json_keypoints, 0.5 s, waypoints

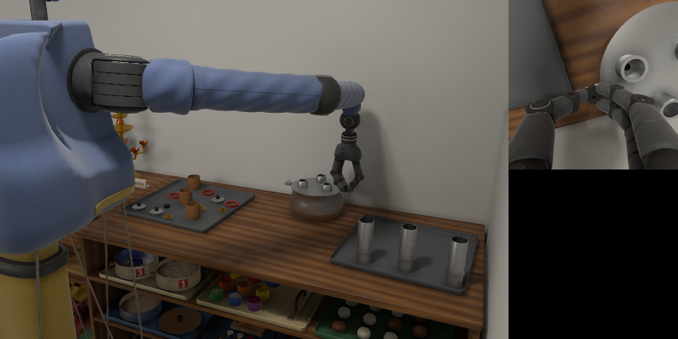R 935 -560 138, 1 0 -100, 32 95 0, 13, tips 0 -21 176, 15 14 177, -15 16 177. Base. Camera -837 -1066 823, 84 43 -32, 46 -89 -1
{"arm": {"points": [934.2, -559.5, 257.8, 929.8, -575.6, 137.8, 940.4, -544.1, 137.8], "thumb": [0.0, -20.6, 175.6], "index": [15.2, 13.8, 176.9], "middle": [-15.2, 16.4, 176.7]}, "base": [0.0, 0.0, 0.000]}

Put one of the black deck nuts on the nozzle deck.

{"arm": {"points": [932.9, -557.4, 255.6, 923.7, -560.7, 135.5, 943.1, -555.4, 135.6], "thumb": [0.0, -7.9, 170.7], "index": [15.2, 5.4, 173.8], "middle": [-15.2, 7.2, 173.4]}}
